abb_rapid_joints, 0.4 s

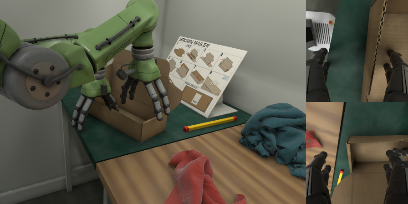R joints -9 -19 57 77 129 135 46, 480 -141 108, 15 0 -99, -3 100 0, 126, tips 19 -74 147, 18 73 147, -18 73 147, -18 -73 147. L joints -27 -15 48 67 43 -124 -108, 423 25 13, 1 0 -100, 100 4 1, 126, tips 19 74 146, 18 -74 147, -18 -74 146, -18 74 146. Torso joints 745. Base. Camera 29 -555 371, 71 60 -38, 67 -74 9
T_ROB_R: MoveAbsJ [-8.7,-19.0,56.9,76.6,128.5,135.0,46.0], vmax, fine, tool0;
T_ROB_R: g_MoveTo 126.1;
T_ROB_R: Set_thumb [18.6,-74.1,146.6];
T_ROB_R: Set_index [18.4,72.9,146.7];
T_ROB_R: Set_middle [-18.4,73.1,146.9];
T_ROB_R: Set_ring [-18.4,-73.1,147.1];
T_ROB_L: MoveAbsJ [-26.8,-15.2,47.9,67.1,42.8,-123.8,-107.8], vmax, fine, tool0;
T_ROB_L: g_MoveTo 126.1;
T_ROB_L: Set_thumb [18.5,74.4,146.2];
T_ROB_L: Set_index [18.4,-74.1,146.8];
T_ROB_L: Set_middle [-18.4,-74.5,146.4];
T_ROB_L: Set_ring [-18.4,74.2,146.2];
Set_torso [744.5];
Set_base [0.0,0.0,0.0];

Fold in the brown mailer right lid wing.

T_ROB_R: MoveAbsJ [-5.1,-19.5,60.8,72.6,129.1,136.4,29.0], vmax, fine, tool0;
T_ROB_R: Set_thumb [18.5,-74.2,146.6];
T_ROB_R: Set_index [18.4,73.5,146.5];
T_ROB_R: Set_middle [-18.4,73.8,146.9];
T_ROB_R: Set_ring [-18.4,-73.7,146.8];
T_ROB_L: MoveAbsJ [-25.4,-12.0,46.6,62.4,45.7,-125.1,-108.5], vmax, fine, tool0;
T_ROB_L: Set_thumb [18.5,71.3,147.1];
T_ROB_L: Set_middle [-18.4,-72.6,147.2];
T_ROB_L: Set_ring [-18.4,71.2,148.3];
Set_torso [743.6];
Set_base [-0.1,0.0,0.0];
